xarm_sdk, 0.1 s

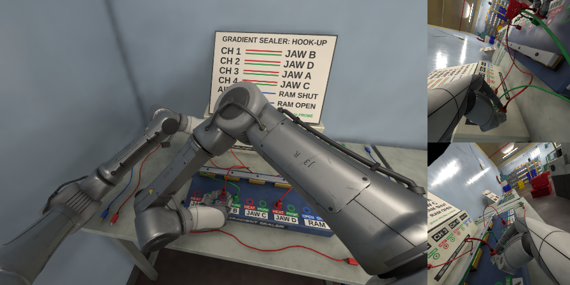R 455 -28 81, 84 -31 -45, -34 -94 0, 1, tips 16 38 134, 18 62 136, 7 49 67, -11 47 59. L 705 21 103, 52 -24 -82, 17 97 -17, 1, tips 17 -39 134, 18 -63 136, 7 -49 67, -12 -48 60. Base. Head 0 41. Camera 140 2 584, 75 0 -66, 0 -100 0
right.set_servo_cartesian([454.8, -28.3, 81.3, 179.8, -63.2, -19.8])
right.set_gripper_position(10)
right.move_thumb(16.5, 37.9, 133.8)
right.move_index(18.4, 62.0, 135.7)
right.move_middle(6.9, 48.6, 66.9)
right.move_ring(-10.9, 47.0, 59.3)
left.set_servo_cartesian([705.3, 21.3, 103.4, -168.1, 32.7, 176.6])
left.set_gripper_position(10)
left.move_thumb(16.6, -38.6, 133.6)
left.move_index(18.5, -63.0, 135.8)
left.move_middle(7.5, -49.1, 66.7)
left.move_ring(-11.5, -47.7, 59.6)
base.move(0.0, 0.0, 0.0)
head.move(-0.1, 41.3)

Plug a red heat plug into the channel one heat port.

right.set_servo_cartesian([455.9, -28.8, 81.6, 179.5, -63.1, -19.6])
right.set_gripper_position(0)
right.move_thumb(19.6, 54.2, 127.6)
right.move_index(20.2, 44.1, 128.5)
right.move_middle(6.9, 48.6, 66.7)
right.move_ring(-10.9, 47.0, 59.1)
left.set_servo_cartesian([705.0, 19.8, 103.4, -168.1, 32.7, 176.6])
left.set_gripper_position(0)
left.move_thumb(18.8, -54.7, 128.3)
left.move_index(20.1, -45.6, 129.4)
left.move_middle(7.4, -49.1, 66.5)
left.move_ring(-11.2, -47.4, 59.8)
